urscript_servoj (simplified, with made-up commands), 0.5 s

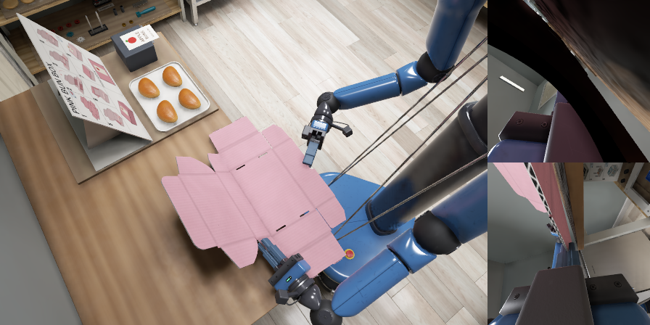R joints 6 -23 89 95 -65 -19, 362 -43 931, 51 85 -9, -12 -4 -99, 3. L joints 25 11 61 86 -85 108, 547 192 962, 49 -87 -10, 69 45 -57, 7. Torso joints 801. Base. Camera 657 392 1866, -9 -44 -89, -99 17 2
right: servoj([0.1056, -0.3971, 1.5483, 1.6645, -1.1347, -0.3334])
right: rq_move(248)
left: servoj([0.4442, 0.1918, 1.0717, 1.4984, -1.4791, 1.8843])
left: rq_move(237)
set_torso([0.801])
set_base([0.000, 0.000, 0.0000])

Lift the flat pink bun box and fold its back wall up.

right: servoj([0.1036, -0.4068, 1.4922, 1.7005, -1.1235, -0.4147])
right: rq_move(255)
left: servoj([0.4602, 0.1453, 1.0819, 1.5457, -1.5529, 1.4656])
left: rq_move(255)
